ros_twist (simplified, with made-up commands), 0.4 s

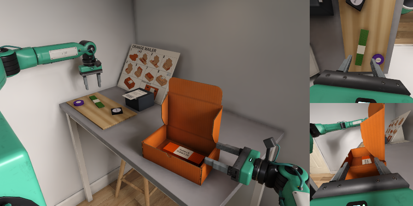R 621 -136 81, -15 99 -3, 99 15 0, 80. L 624 628 105, 0 -1 -100, -98 19 0, 59. Base. Camera 122 -395 525, 62 65 -44, 72 -69 -2

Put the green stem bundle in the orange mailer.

right_twist: {linear: {x: 0.000, y: 0.000, z: 0.000}, angular: {x: 0.00, y: 0.00, z: 0.00}}
right_gripper: {position: 0.080}
left_twist: {linear: {x: 0.007, y: 0.025, z: -0.001}, angular: {x: 0.00, y: 0.00, z: -0.01}}
left_gripper: {position: 0.059}
cmd_vel: {linear: {x: 0.000, y: 0.000}, angular: {z: 0.000}}
